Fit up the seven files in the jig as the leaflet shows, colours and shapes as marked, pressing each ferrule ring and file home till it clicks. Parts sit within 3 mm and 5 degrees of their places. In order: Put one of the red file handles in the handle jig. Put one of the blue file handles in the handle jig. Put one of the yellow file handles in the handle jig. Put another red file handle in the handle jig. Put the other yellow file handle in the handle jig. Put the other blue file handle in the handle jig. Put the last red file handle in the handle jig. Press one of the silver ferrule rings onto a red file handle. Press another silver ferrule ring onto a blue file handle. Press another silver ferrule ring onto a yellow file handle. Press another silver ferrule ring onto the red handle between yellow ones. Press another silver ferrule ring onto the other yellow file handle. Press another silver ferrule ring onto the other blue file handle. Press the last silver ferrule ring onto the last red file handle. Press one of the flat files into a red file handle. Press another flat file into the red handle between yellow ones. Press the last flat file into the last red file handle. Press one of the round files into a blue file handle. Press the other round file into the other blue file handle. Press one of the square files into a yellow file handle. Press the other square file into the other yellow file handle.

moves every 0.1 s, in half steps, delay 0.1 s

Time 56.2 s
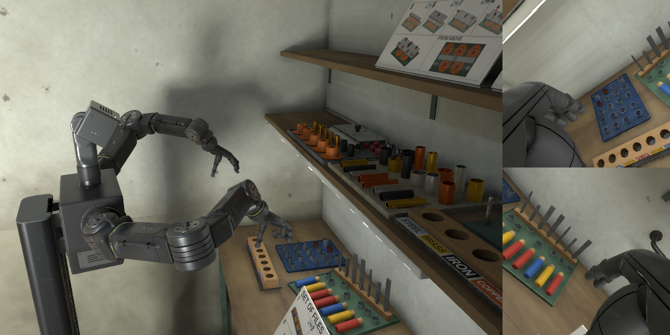C519 R515658534499600500592500539080t513489603i520589604m505590605r492533556l482533550e467615453 L473636632500600500408500461080t513510603i518411604m503410605r489410602l476412586e382593656

hold
R492514506506502508500 L482480477501502504500
R485532514511504516500 L469460454499506510500
R480552521518508527500 L455434434497512516500e493452470
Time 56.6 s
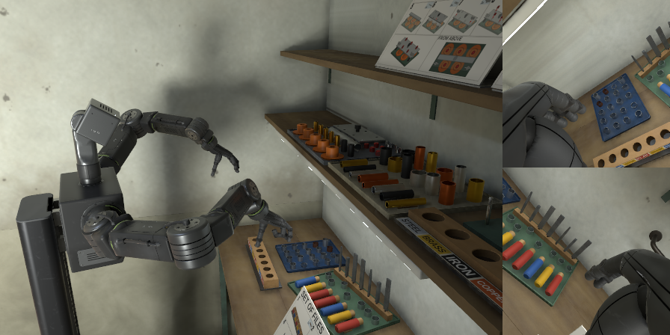C519 R515658534499600501592501539080t513489603i520589604m505590605r492533556l482533550e467615453 L473635631499600500408499461080t513510603i518411604m503410605r489410602l476412586e382592656

R480564523523510533500 L449416426492518518500e484436461
R479570525526512536500 L450400424489524515500e479434457
R477570526525514538500 L455392421486530510500e481448464
R474568527525516538500 L461388421484536505500e482454465
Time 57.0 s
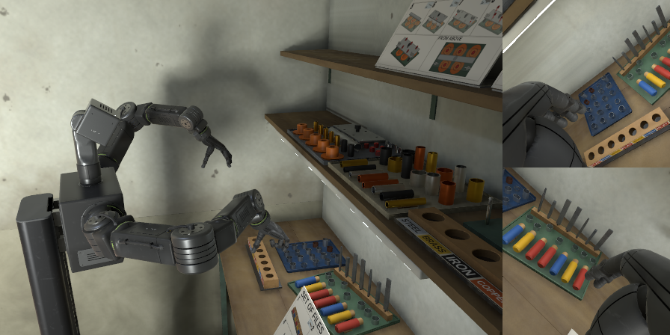C519 R511668538482598513593513535080t513489603i520589604m505590605r492533556l482533550e468619454 L465623620490600497405490469080t513510603i518411604m503410605r489410602l476412586e380584651

R474566527525518538500 L468388420484540499500e489462469
R473564525525518538500 L471388418483542494500e494470473
R471562522525518540500 L472388415484542490500e503478478
R470558521523520539500 L471390412485542487500e505482479
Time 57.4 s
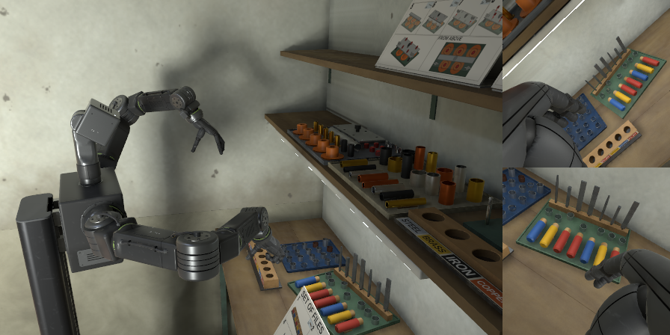C519 R507679543463588529591529529080t513489603i520589604m505590605r492533556l482533550e470624455 L459605607488599491401488491080t513510603i518411604m503410605r489410602l476412586e377577646

R470554521523520539500 L469390409489542484500e508480477
R470550521521520539500 L465394410489542482500e506480475
R468546521521520539500 L463396409491540478500e507478473
R468542519521520539500 L461400409491538476500e506478470
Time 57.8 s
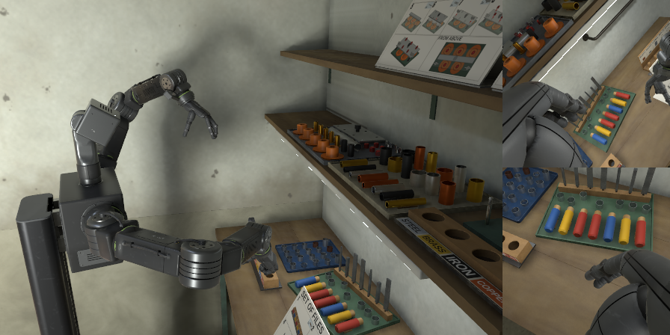C519 R502688547450575543587544524080t513489603i520589604m505590605r492533556l482533550e471630456 L456590594493599487401495513080t513510603i518411604m503410605r489410602l476412586e378573642

R466538518521522539500 L458402406494538475500e510478470
R466534518520522541500 L454404404494536473500e512480470
R466530518520520541500 L450406403497536472500e511478468
R466526518520520541500 L445410406498534470500e503476465
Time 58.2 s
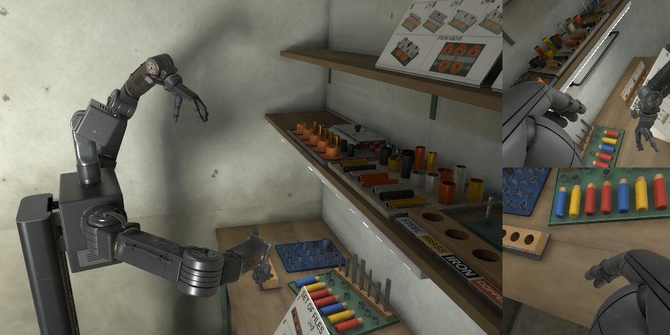C519 R497694550441557557577560521080t513489603i520589604m505590605r492533556l482533550e471635456 L450573578503599484406508534080t513510603i518411604m503410605r489410602l476412586e379569636

R469520517521520539500 L439414406498532468500e496474463
R469516517520520541500 L435416404497530465500e489476463
R470510515520520541500 L429418404495528465500e495480465
R470504515520520541500 L426420407494526462500e500484468
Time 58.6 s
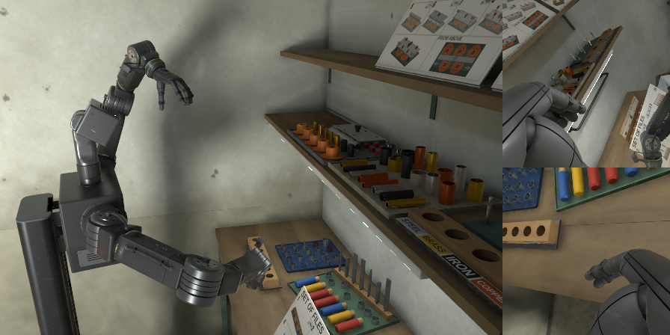C519 R491698554437532571562576521080t513489603i520589604m505590605r492533556l482533550e470641456 L441556560519596481419527553080t513510603i518411604m503410605r489410602l476412586e378565630

R472500514521520539500 L422422412494526462500e499484472
R475494513521520539500 L423426421491524463500e504488476
R479490512523518539500 L423430428491522465500e501488477
R482484509523518539500 L426436437487520468500e508494482
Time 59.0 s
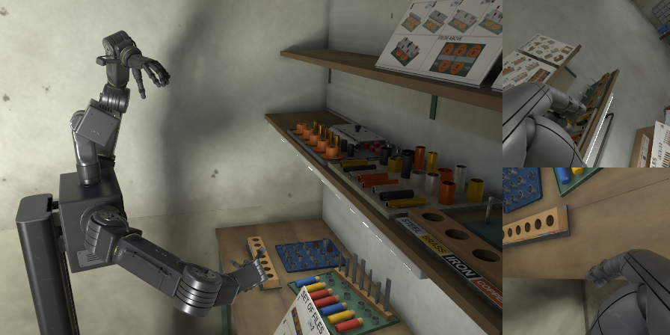C519 R487698557441509580546585524080t513489603i520589604m505590605r492533556l482533550e468646454 L429543545536590474436544563080t513510603i518411604m503410605r489410602l476412586e377562625

R485480508523518539500 L433444448489518471500e511496485
R488476504523520539500 L452460467490512480500e513498492
R491472501523520539500
R497470497523522539500
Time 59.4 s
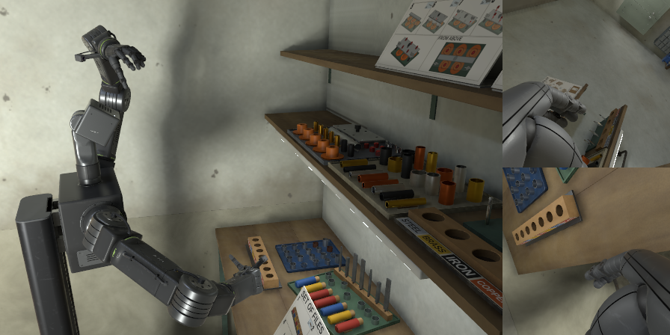C519 R485695558449489585531590530080t513489603i520589604m505590605r492533556l482533550e465651452 L419534536546582465450556566080t513510603i518411604m503410605r489410602l476412586e379561622

R502468494523522537500
R505466491523522537500
R509464486521522537500
R513462481521522539500
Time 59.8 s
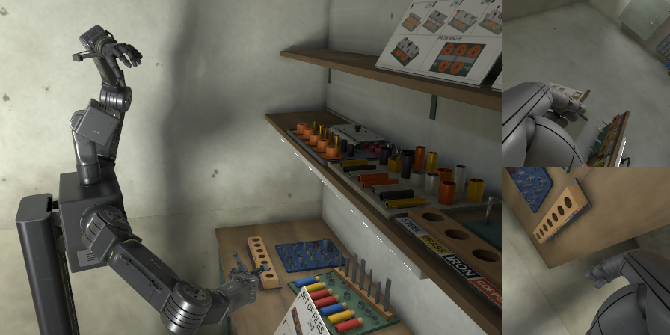C519 R486689558467465588513590541080t513489603i520589604m505590605r492533556l482533550e461655449 L418532534548580463452559565080t513510603i518411604m503410605r489410602l476412586e379561622

R516462478521524539500
R521464475521524539500 L496500501
R525466470519526536500
R526468467519526538500
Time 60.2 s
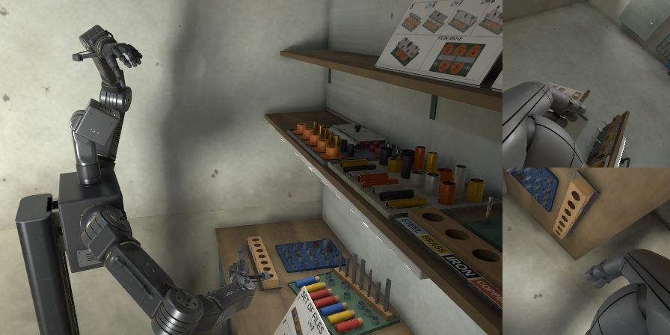C519 R490682554489450586500586550080t513489603i520589604m505590605r492533556l482533550e457656445 L418532534548580463452559565080t513510603i518411604m503410605r489410602l476412586e379561622

R527468463517526537500
R529470459516526539500
R530472455514526539500
R531478453514526539500
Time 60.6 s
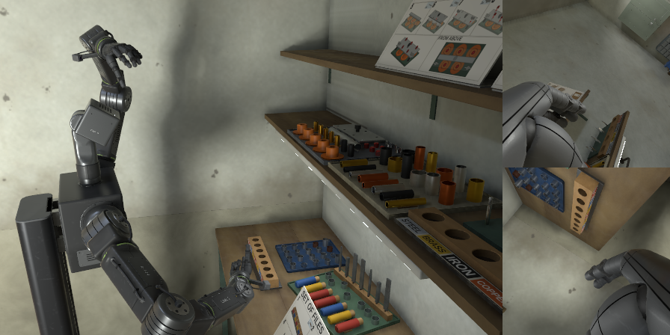C519 R495677548513442580490580560080t513489603i520589604m505590605r492533556l482533550e452656441 L418532534548580463452559565080t513510603i518411604m503410605r489410602l476412586e379561622

R531480451513526538500
R529482451512526540500
R528484448509526541500
R525488449509526541500e480464472
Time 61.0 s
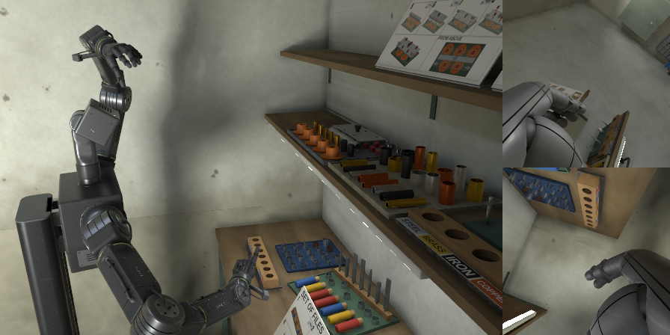C519 R502673539538442572482572567080t513489603i520589604m505590605r492533556l482533550e448653436 L418532534548580463452559565080t513510603i518411604m503410605r489410602l476412586e379561622

R522490448507524542500
R519494449507524542500
R517496449504522544500
R514500452504522544500
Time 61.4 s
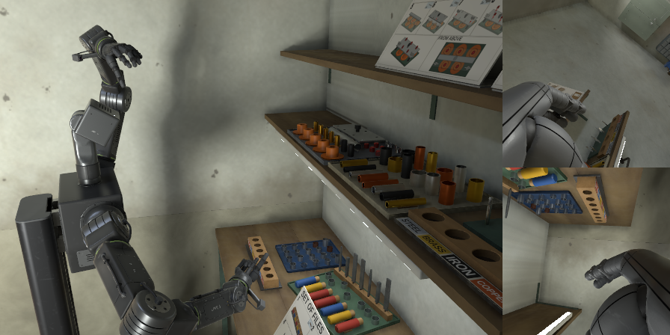C519 R507672530561451562475563574080t513489603i520589604m505590605r492533556l482533550e445647431 L418532534548580463452559565080t513510603i518411604m503410605r489410602l476412586e379561622

R510500451504522544500
R505504453504520544500
R502504456502520543500
R498506461502518545500
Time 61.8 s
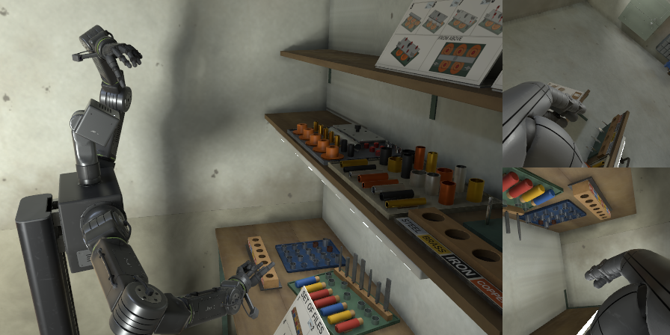C519 R510673521579467553470554579080t513489603i520589604m505590605r492533556l482533550e442639428 L418532534548580463452559565080t513510603i518411604m503410605r489410602l476412586e379561622

R494508462499518546500
R491508465499518546500
R486510468499518546500
R482510473499516546500
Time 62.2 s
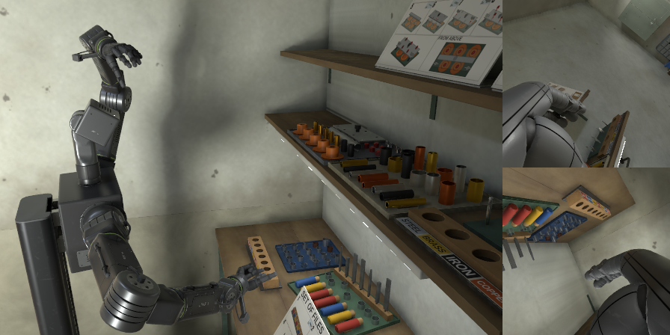C519 R510675514589489544465545582080t513489603i520589604m505590605r492533556l482533550e439631426 L418532534548580463452559565080t513510603i518411604m503410605r489410602l476412586e379561622

R477512475499516546500
R474512478498516544500
R472512482496514543500
R471512486497512539500
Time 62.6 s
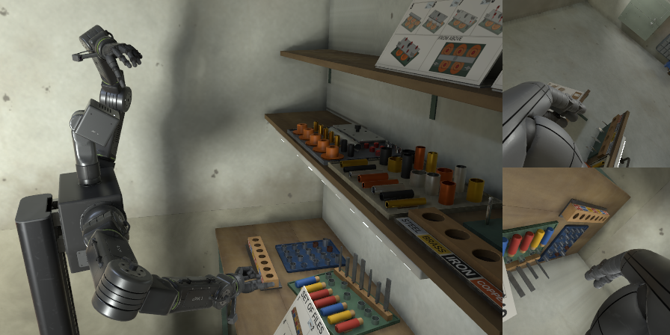C519 R508678510593511536463537585080t513489603i520589604m505590605r492533556l482533550e436624425 L418532534548580463452559565080t513510603i518411604m503410605r489410602l476412586e379561622

R470510490498512537500
R469510492499512535500
R470508494497510533500
R477506499497506522500
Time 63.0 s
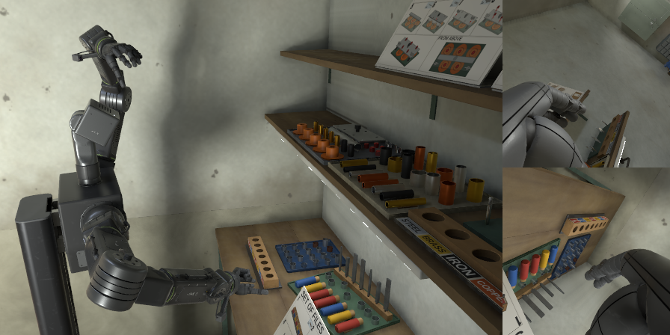C519 R503681507590535528462528588080t513489603i520589604m505590605r492533556l482533550e435618425 L418532534548580463452559565080t513510603i518411604m503410605r489410602l476412586e379561622

R487502502498504512500
R493500502e500496500
hold
hold
